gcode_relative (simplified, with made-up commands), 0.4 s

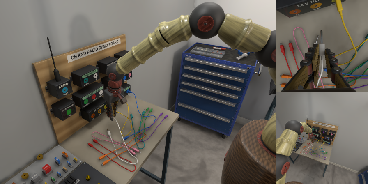R 758 231 131, 20 -2 -98, -13 -99 -1, 12. Camera 158 736 743, 55 -66 -52, -77 -64 1

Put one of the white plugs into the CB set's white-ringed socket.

G91 G1 X29.7 Y-20.7 Z80.3 A-0.7 B-0.6 C10.2 S0.3
